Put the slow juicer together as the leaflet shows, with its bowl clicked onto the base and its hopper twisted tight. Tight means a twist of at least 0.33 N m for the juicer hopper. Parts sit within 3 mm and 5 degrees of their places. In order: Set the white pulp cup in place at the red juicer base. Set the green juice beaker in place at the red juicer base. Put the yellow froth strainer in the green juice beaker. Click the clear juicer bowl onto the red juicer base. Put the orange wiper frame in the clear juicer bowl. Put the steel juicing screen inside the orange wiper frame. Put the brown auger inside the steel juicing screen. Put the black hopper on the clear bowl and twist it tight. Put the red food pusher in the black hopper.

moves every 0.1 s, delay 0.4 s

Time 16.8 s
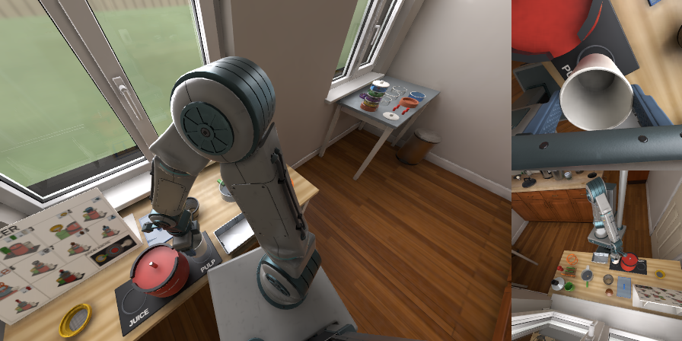C548 R445659305500600500477500597079e493524298

hold
hold
hold
R500504499
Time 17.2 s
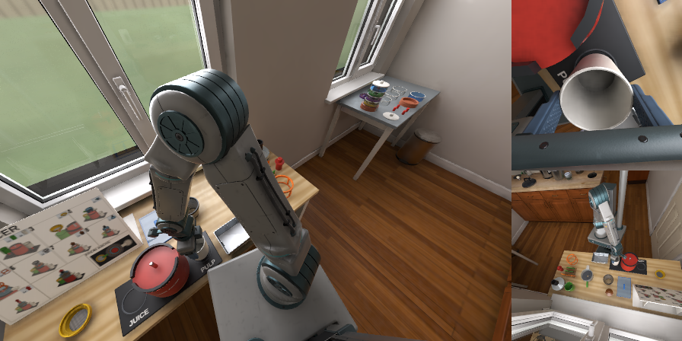C548 R445666306500600500477500597079e484528302

R501509499500500501500
R501511500
R501509500501500500500
R501508500
R500507500
R500504500
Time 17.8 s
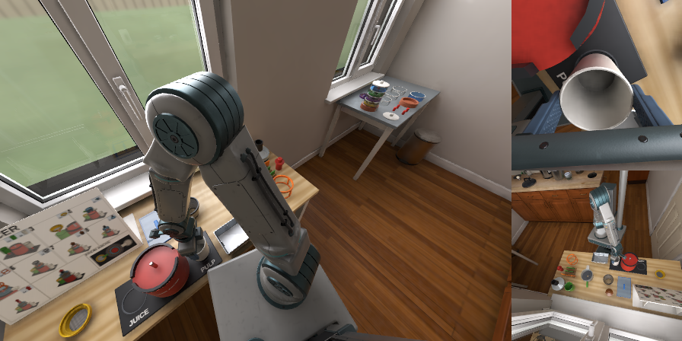C548 R445669305499600500477500597079e482529302

hold
hold
R500500500
hold
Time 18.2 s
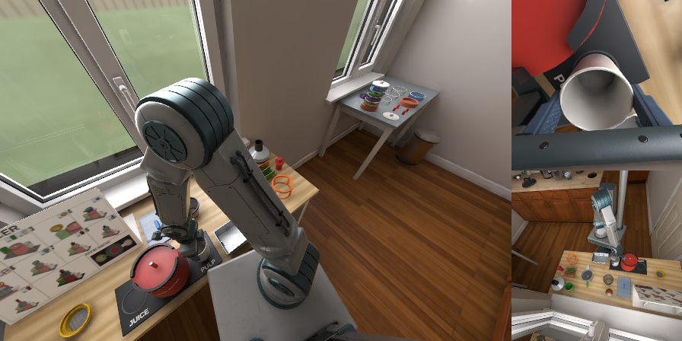C548 R445672305500600501477499597079e478531302

hold
hold
R500500500500500500513
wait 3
R500496500
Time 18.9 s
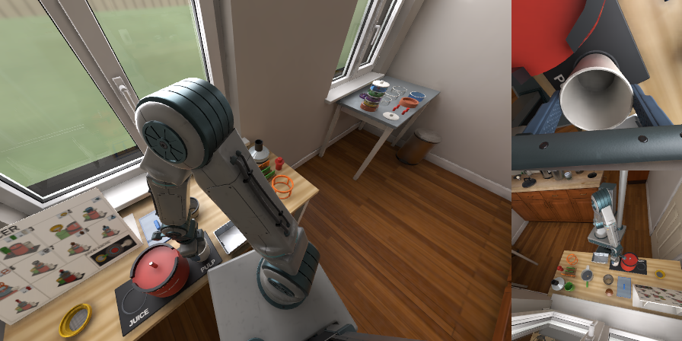C548 R445672305500600501477499597079e478531302

R500488500499500500500
R501482502
R503482508500502500500
R504484517500503500500
R507486531500505500500
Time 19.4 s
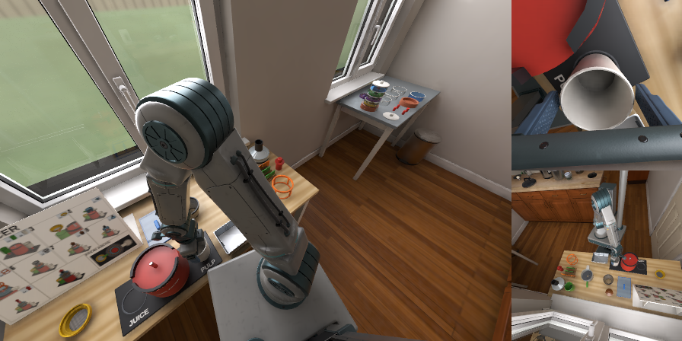C548 R445671305500600501477499597092e479531302

R511488543500507500503
R512491550500508499500
R512494552500508499500
R513496553500508500500
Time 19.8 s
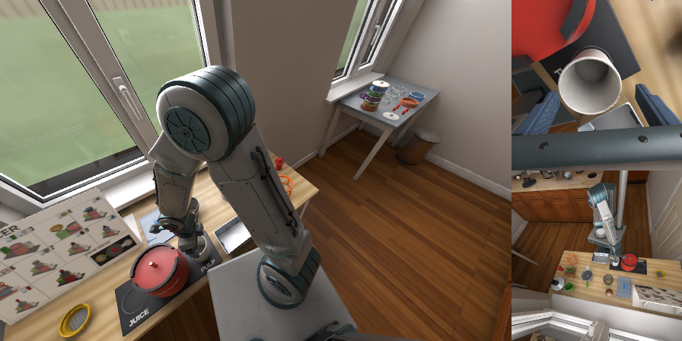C548 R446664309500600500480499598092e487527303

R513498552500509500500
R512499552500509500500
R512500553500508500503
R513500553501508500500
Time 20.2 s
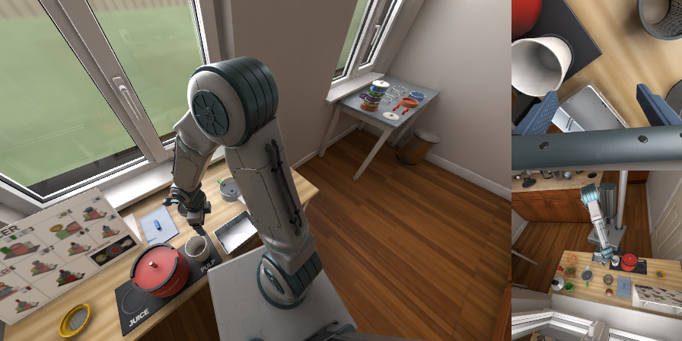C548 R451660329500600500491500600095e494527310

R513500552501508500500
R512501551501508500500
R512501552500508500500
R513501552500509500500
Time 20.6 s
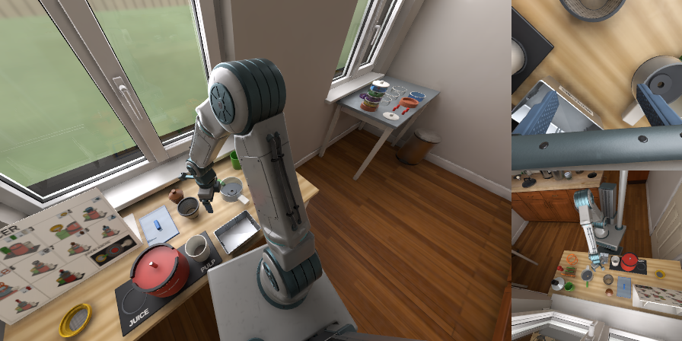C548 R456659352500600499504501600095e498530320

R513501552501509500500
R512501552501508500500
R512501552500508500503
R513502552500508500500
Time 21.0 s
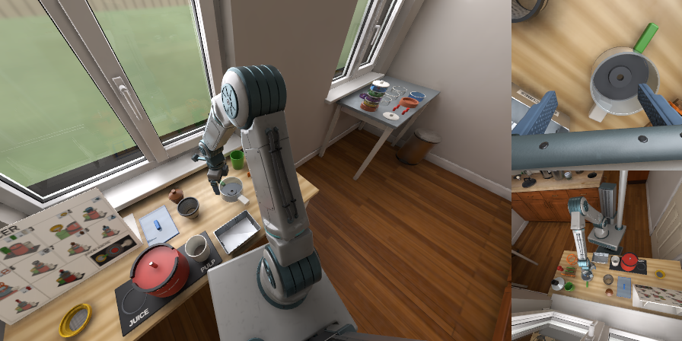C548 R461660374500600500516500599098e500535330

R512502552501508500500
R512501551501508500500
R512501549500508500500
R511501543500507500500
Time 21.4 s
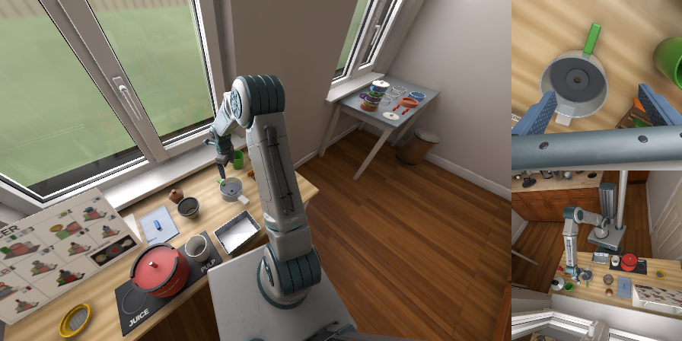C548 R466660397500600500528500596101e502543341

R508501535501505500500
R505500524501504500500
R503500514
R502501506
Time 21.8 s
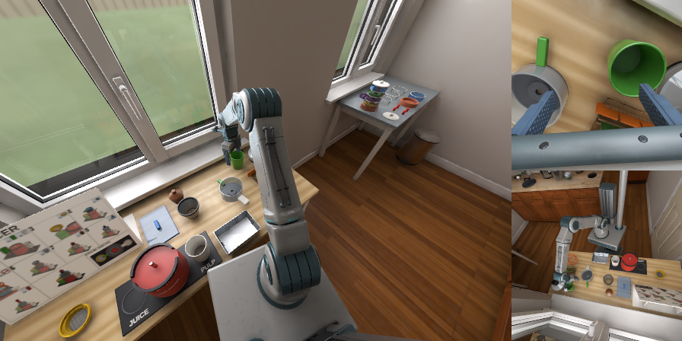C548 R471661419500600499540500592101e503554352

hold
hold
hold
R498509500
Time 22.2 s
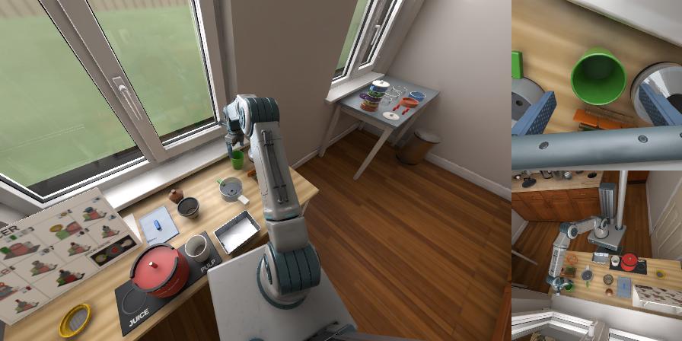C548 R474661430500600500545500589101e503562358

R497518501
R498524501
R499523501
R500518500
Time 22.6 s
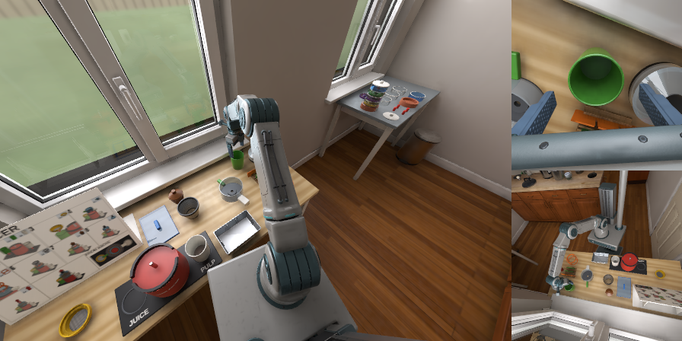C548 R474662431500600500545500589101e503562358

R500513500
R500507499
hold
hold
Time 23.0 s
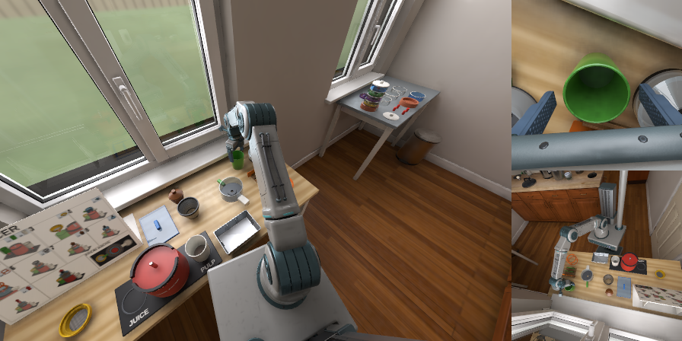C548 R473671431500600500545500589101e501567360

R500500500500500500474
hold
hold
hold
hold
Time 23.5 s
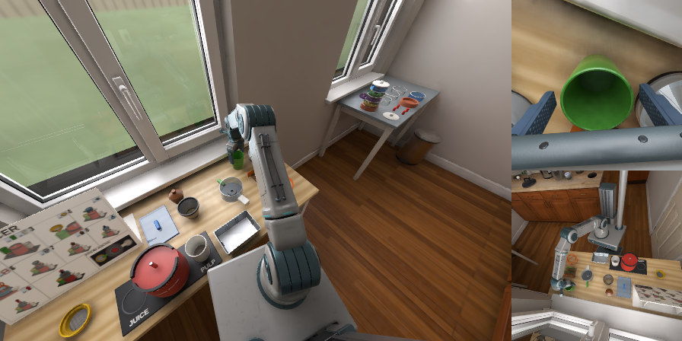C548 R473674431500600500545500589101e501569361

R500500500500500500494
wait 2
R499488498
R497476494
R491468483500498500500
R484466472500497500500
R478469463500497500500
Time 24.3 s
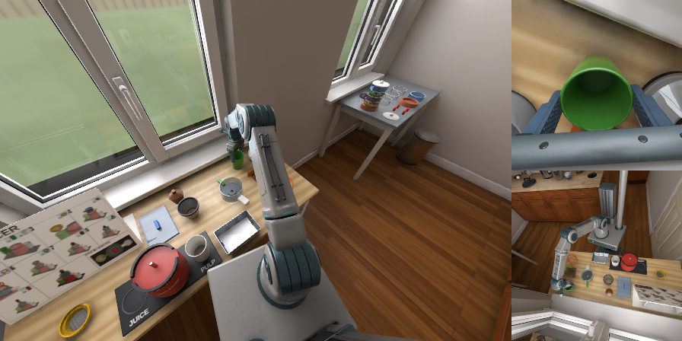C548 R473674431500600500545500589079e501569361

R475474458500497500500
R473480457499496500500
R471483457499496500500
R470487457499497500500
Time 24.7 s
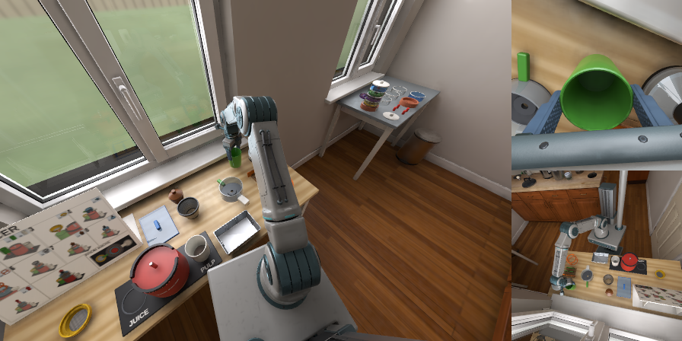C548 R469662424500600500543500590079e501559355

R469490456500497500500
R468492456500497500500
R467494456500496500500
R467495457500496500500
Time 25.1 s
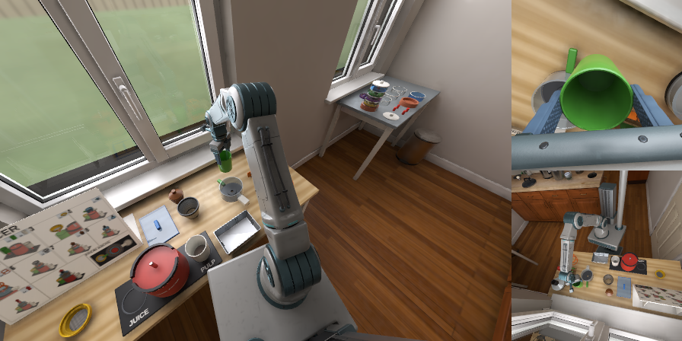C548 R458653406500600500538500592079e497546343

R467497456499497500500
R468497456499497500500
R469498456500497500500
R469499455500497501500
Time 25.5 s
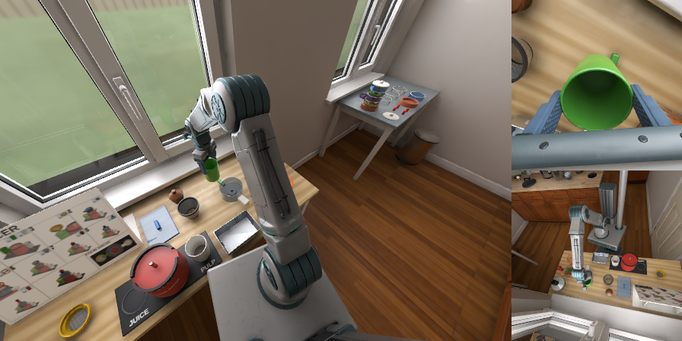C548 R444649387500600501533499594079e492540333

R469500454500496501500
R469500455500496500500
R469501455499497500500
R469501455499497500500
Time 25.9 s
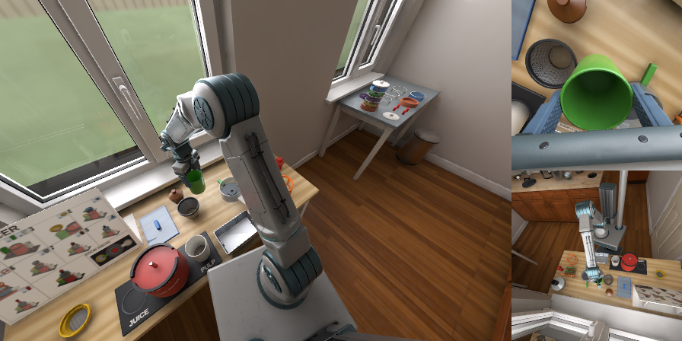C548 R431648368500600500529500596079e487537324

R470501455500496500500
R470502454500496500500
R470503454500497500500
R470504455500497501500
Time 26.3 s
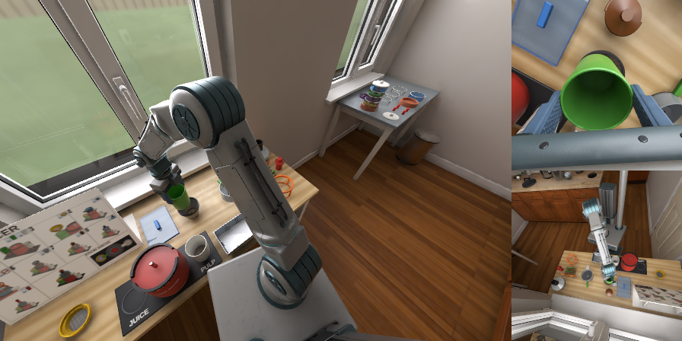C548 R417648348500600500524500597079e480536317

R470504454500497501500
R472504453499497500500
R473505453499496500500
R475507452500496500500
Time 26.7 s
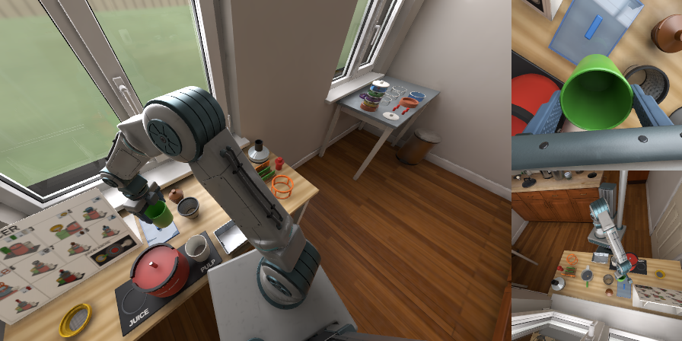C548 R404649328501600500519500598079e472538310

R478508451500497501500
R483510450500497501500
R489512449500496500500
R499515449500496500500
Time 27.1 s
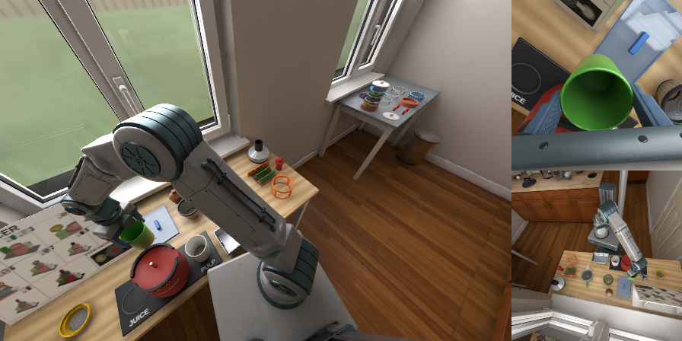C548 R392651308500600500514500599079e464541303

R507517452500497501500
R516517461500497500500
R520516470
R518512480499498500500
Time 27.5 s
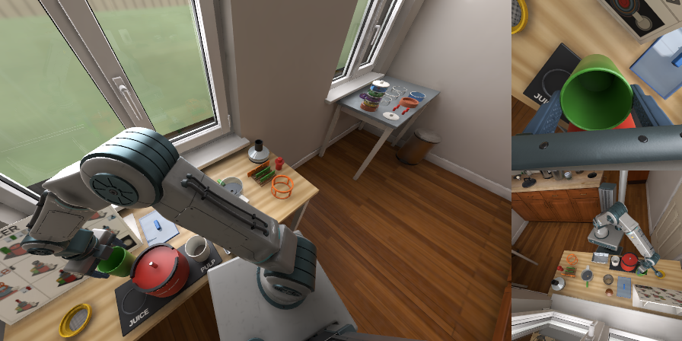C548 R385656286500600500509500600079e456546294

R513507489
R506503496
R502501499
hold
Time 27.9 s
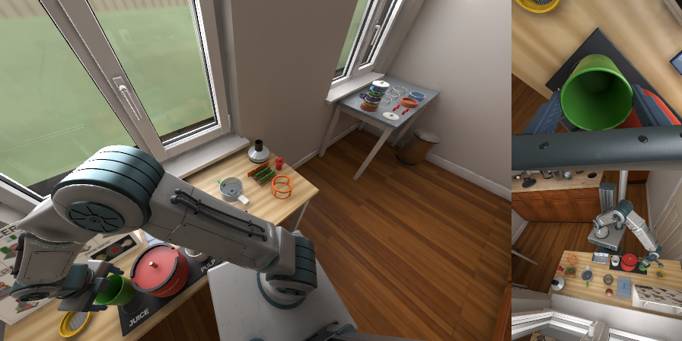C548 R390663269500600501505499600079e454546286

hold
R500504501501500500500
R500509501
R500511500
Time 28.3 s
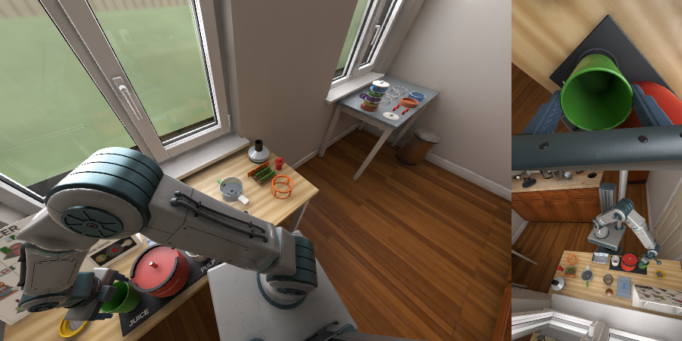C548 R394666266500600500503500600079e455546284

R500510500
R500508500
R500506500
hold
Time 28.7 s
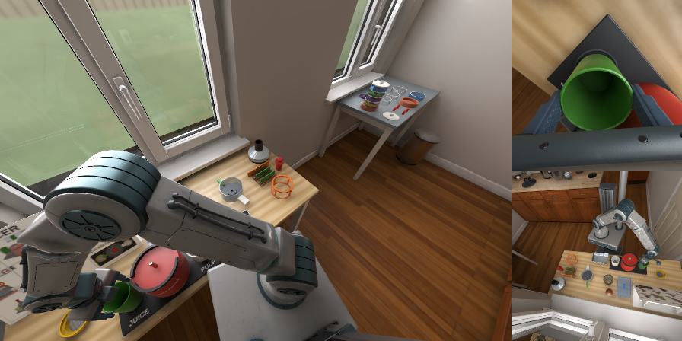C548 R394668266500600501504499600079e454547284

R501501500
hold
R500500500501500500500
hold
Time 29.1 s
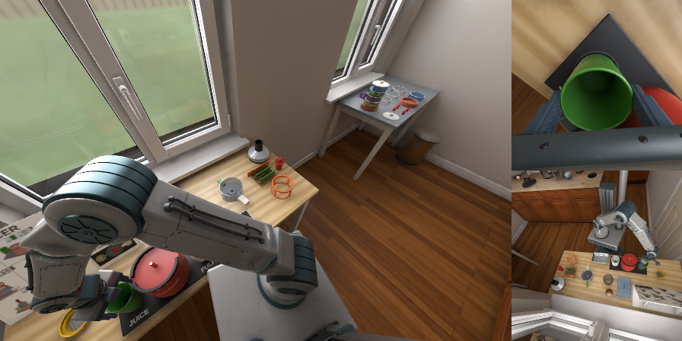C548 R394671266500600501503499600079e452549284

hold
R500500500500500500513
hold
hold
hold
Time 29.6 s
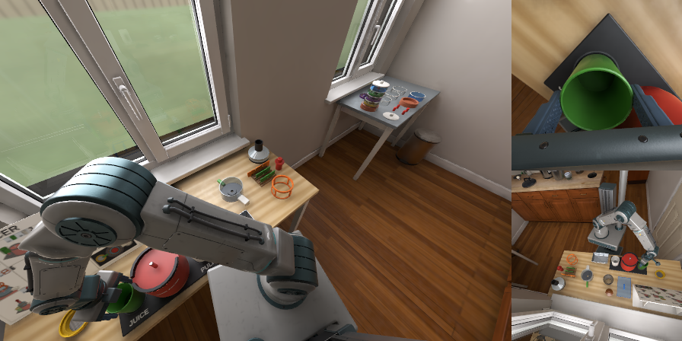C548 R394672266500600502503498600079e452549283

R501498501
R501489500499500500500
R500481500
R494481501499500500500
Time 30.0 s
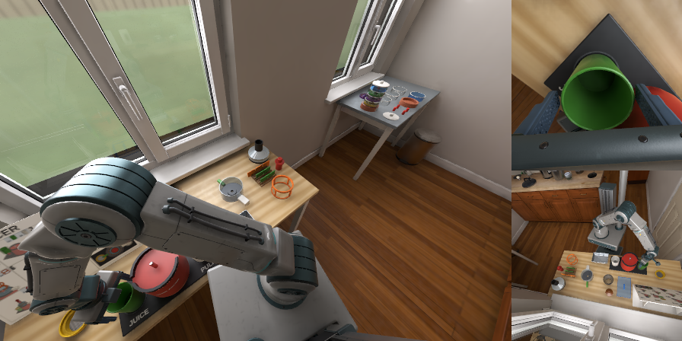C548 R393672266500600502503498600092e452549283

R486488501499500500504
R473499499
R462509497
R456516491
